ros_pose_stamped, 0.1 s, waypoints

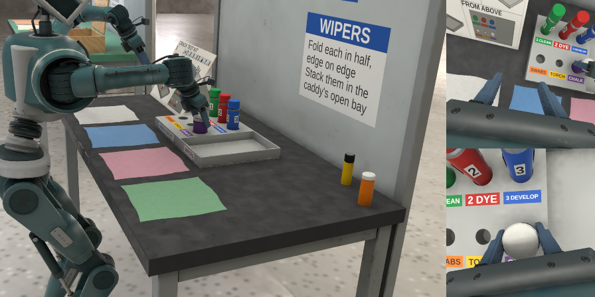R 551 -36 935, 42 8 -90, 19 -98 0, 53. L 415 220 1106, 50 1 -86, 0 -100 0, 66. Base. Camera -168 -1684 1500, 41 84 -35, 90 -42 5
right_pose: {position: {x: 0.5515, y: -0.0361, z: 0.9355}, orientation: {x: -0.972, y: -0.091, z: -0.217, w: 0.022}}
right_gripper: {position: 0.0534}
left_pose: {position: {x: 0.4155, y: 0.2196, z: 1.1061}, orientation: {x: -0.965, y: -0.001, z: -0.261, w: 0.003}}
left_gripper: {position: 0.0656}
base: {forward: 0.0000, left: 0.0000, turn_left: 0.000}

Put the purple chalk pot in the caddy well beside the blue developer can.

right_pose: {position: {x: 0.5515, y: -0.0361, z: 0.9215}, orientation: {x: -0.972, y: -0.087, z: -0.217, w: 0.016}}
right_gripper: {position: 0.0496}
left_pose: {position: {x: 0.4153, y: 0.2190, z: 1.1060}, orientation: {x: -0.965, y: -0.001, z: -0.261, w: 0.003}}
